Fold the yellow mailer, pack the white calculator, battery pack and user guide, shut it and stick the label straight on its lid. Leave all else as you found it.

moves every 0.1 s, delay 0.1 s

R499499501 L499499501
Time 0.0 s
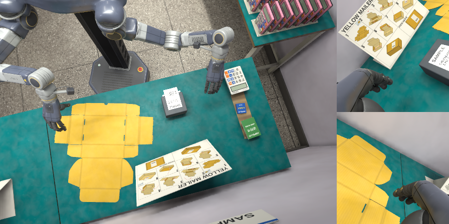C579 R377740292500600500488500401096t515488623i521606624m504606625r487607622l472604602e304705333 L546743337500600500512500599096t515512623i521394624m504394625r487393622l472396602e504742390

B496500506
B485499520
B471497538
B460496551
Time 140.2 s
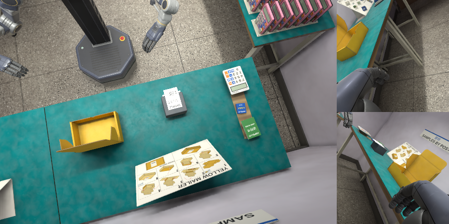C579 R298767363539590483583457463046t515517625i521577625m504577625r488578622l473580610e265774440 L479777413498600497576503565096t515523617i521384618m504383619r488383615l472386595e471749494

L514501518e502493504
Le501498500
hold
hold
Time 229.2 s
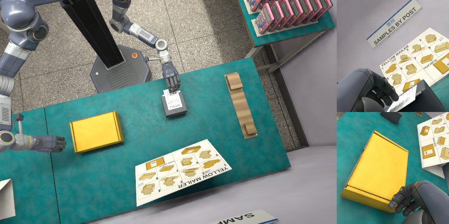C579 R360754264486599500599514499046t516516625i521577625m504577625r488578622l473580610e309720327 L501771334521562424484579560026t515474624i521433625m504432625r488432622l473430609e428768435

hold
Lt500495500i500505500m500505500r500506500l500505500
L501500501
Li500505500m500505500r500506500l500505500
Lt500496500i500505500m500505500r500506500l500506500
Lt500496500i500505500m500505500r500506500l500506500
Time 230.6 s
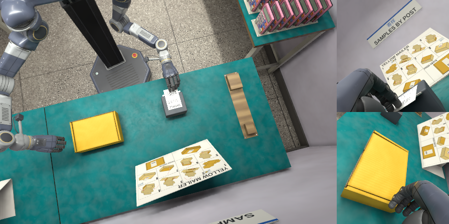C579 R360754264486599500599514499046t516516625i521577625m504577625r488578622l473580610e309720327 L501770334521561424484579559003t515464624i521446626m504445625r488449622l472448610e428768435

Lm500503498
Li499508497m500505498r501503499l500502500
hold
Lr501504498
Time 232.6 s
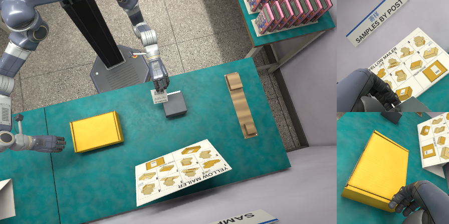C579 R359754264486599500599514499046t516516625i521577625m504577625r488578622l473580610e309720327 L483742321515584448479554581000t515459623i522448625m503447625r487451621l472450610e465768421

L468499457504500501500
L466499459503500501500
L463498462502500501500
L459499467502500501500t501492497i499508497m501504498r501500500
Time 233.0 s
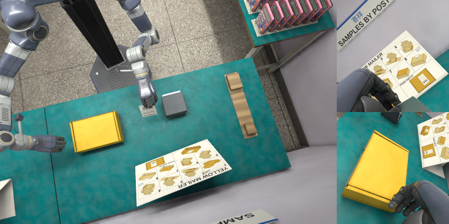C579 R359754264486599500599514499046t516516625i521577625m504577625r488578622l473580610e309720327 L470742304513587453478549584000t515459623i522448625m503447625r487451621l472450610e473763407

L455499473
L451500481498500500500
L449501487495500499500e486494482
L448502490491500498500e484498488
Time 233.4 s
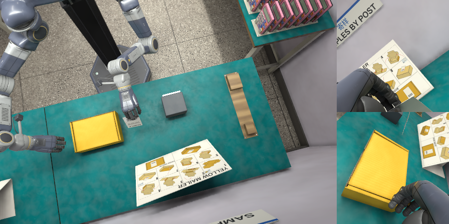C579 R359754264486599500599514499046t516516625i521577625m504577625r488578622l473580610e309720327 L450742291513588454478548585000t515459623i522449625m504447625r488451621l472450610e470757392

L448503491488500497500e481501492
L447505493485500496500e480503495
L448505494482500496500e480502496
L450505496482500496500
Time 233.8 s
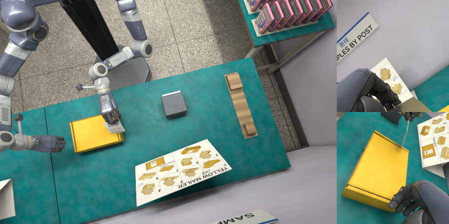C579 R359754265486599500599514499046t516516625i521577625m504577625r488578622l473580610e309721327 L427743286517578440480562576000t515459623i522449625m504447625r488451621l472450610e462757388

L453505498482500495500
L455505499481501495500
L462504500483501496500
L479501501490500498500
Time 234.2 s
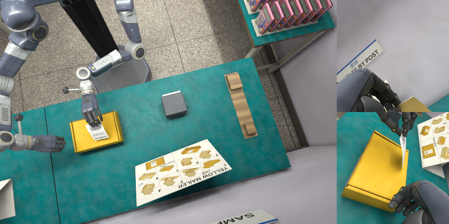C579 R359754264486599500599514499046t516516625i521577625m504577625r488578622l473580610e309720327 L403746284522555419487584553000t515459623i522449625m504447625r488451621l472450610e451756384

hold
hold
hold
hold
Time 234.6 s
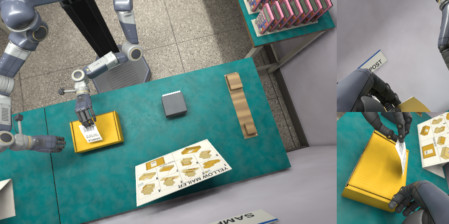C579 R359754264486599500599514499046t516516625i521577625m504577625r488578622l473580610e309720327 L400745284523550416487587548000t515459623i522449625m504447625r488451621l472450610e450755384

hold
R499499502
hold
hold
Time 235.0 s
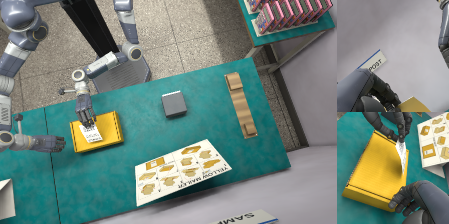C579 R359754265486599500599514499046t516516625i521577625m504577625r488578622l473580610e309721327 L400746284523550416487587548000t515459623i522449625m504447625r488451621l472450610e450755384

L501504499500499501500
L502510497499497502500
L502513497499497503500
R504499501 L502514500500498502500
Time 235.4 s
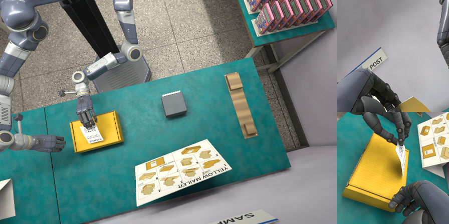C579 R359754265486599500599514499046t516516625i521577625m504577625r488578622l473580610e309721327 L401749282524550417484587547000t515459623i522449625m504447625r488451621l472450610e449755383

R522500502 L501513504
R542501503e516500488 L499513507
R550504505e519500486 L499514510
R550506507500501500500e520501487 L498514512
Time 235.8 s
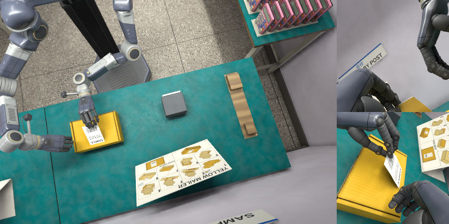C579 R371755265486599500599514499046t516516625i521577625m504577625r488578622l473580610e312721325 L401755284524550417483586547000t515459623i522449625m504447625r488451621l472450610e448756385

R546508509 L497514512t502492498m500505498
R541511510 L497515510
R536516510 L498517508
R530519509 L499515507t502491497i498509497
